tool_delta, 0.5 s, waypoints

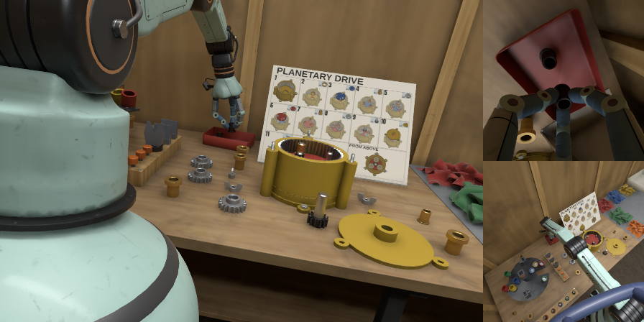R 0 268 1038, 24 97 8, 92 -25 30, 15, tips 0 -15 146, 14 7 146, -14 8 146. Base. Camera 342, 4 35 94, 99 -12 0

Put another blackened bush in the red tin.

R499486539500500500486t500506497i494495497m506496498 B500500500
